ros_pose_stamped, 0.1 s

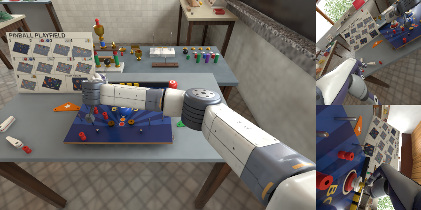R 716 69 905, 60 -54 -58, 67 74 1, 0, tips 13 39 124, 17 51 125, 6 43 72, -10 40 64, -22 39 57. L 375 442 1007, 0 0 -100, -99 10 0, 72, tips 15 13 123, 15 -106 124, 6 -43 75, -10 -40 66, -22 -39 59. Base. Head -13 44. Camera 127 -18 1335, 70 -16 -69, -22 -98 0
right_pose: {position: {x: 0.7159, y: 0.0695, z: 0.9050}, orientation: {x: 0.323, y: 0.830, z: -0.161, w: 0.426}}
right_gripper: {position: 0.0000}
right_thumb: {thumb_x: 0.0134, thumb_y: 0.0395, thumb_z: 0.1243}
right_index: {index_x: 0.0167, index_y: 0.0511, index_z: 0.1254}
right_middle: {middle_x: 0.0061, middle_y: 0.0434, middle_z: 0.0718}
right_ring: {ring_x: -0.0096, ring_y: 0.0405, ring_z: 0.0636}
right_little: {little_x: -0.0216, little_y: 0.0394, little_z: 0.0575}
left_pose: {position: {x: 0.3747, y: 0.4420, z: 1.0065}, orientation: {x: -0.670, y: 0.742, z: -0.001, w: 0.001}}
left_gripper: {position: 0.0724}
left_thumb: {thumb_x: 0.0150, thumb_y: 0.0128, thumb_z: 0.1228}
left_index: {index_x: 0.0151, index_y: -0.1056, index_z: 0.1237}
left_middle: {middle_x: 0.0060, middle_y: -0.0435, middle_z: 0.0748}
left_ring: {ring_x: -0.0101, ring_y: -0.0399, ring_z: 0.0661}
left_little: {little_x: -0.0215, little_y: -0.0391, little_z: 0.0594}
base: {forward: 0.0000, left: 0.0000, turn_left: 0.000}
head: {pan: -0.221, tilt: 0.769}

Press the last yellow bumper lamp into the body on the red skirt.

right_pose: {position: {x: 0.7159, y: 0.0662, z: 0.9009}, orientation: {x: 0.322, y: 0.833, z: -0.166, w: 0.417}}
right_thumb: {thumb_x: 0.0159, thumb_y: 0.0479, thumb_z: 0.1216}
right_index: {index_x: 0.0187, index_y: 0.0409, index_z: 0.1216}
right_middle: {middle_x: 0.0063, middle_y: 0.0434, middle_z: 0.0705}
right_ring: {ring_x: -0.0096, ring_y: 0.0406, ring_z: 0.0630}
right_little: {little_x: -0.0210, little_y: 0.0395, little_z: 0.0576}
left_pose: {position: {x: 0.3770, y: 0.4421, z: 1.0061}, orientation: {x: -0.670, y: 0.742, z: 0.000, w: 0.000}}
left_gripper: {position: 0.0716}
left_thumb: {thumb_x: 0.0149, thumb_y: 0.0128, thumb_z: 0.1229}
left_index: {index_x: 0.0150, index_y: -0.1058, index_z: 0.1237}
left_middle: {middle_x: 0.0060, middle_y: -0.0433, middle_z: 0.0750}
left_ring: {ring_x: -0.0101, ring_y: -0.0400, ring_z: 0.0661}
left_little: {little_x: -0.0205, little_y: -0.0386, little_z: 0.0597}
base: {forward: 0.0000, left: 0.0001, turn_left: 0.000}
